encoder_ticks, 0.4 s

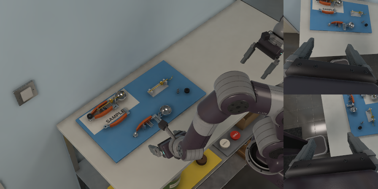R joints 28 24 17 131 64 46 5, 326 -166 269, 12 67 -73, 99 -10 8, 94. L joints 48 1 53 114 100 39 23, 369 322 253, 64 -21 -74, -26 -97 5, 94. Torso joints 908. Base. Camera -114 895 1446, 45 -44 -78, -73 -69 -3
2367,2317,2237,3537,2777,2574,2106,94,2588,2061,2649,3341,3190,2487,2308,94,908,0,0,2048

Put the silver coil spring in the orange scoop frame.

2359,2317,2236,3536,2781,2573,2112,94,2589,2071,2644,3334,3184,2486,2314,94,908,8,9,2043
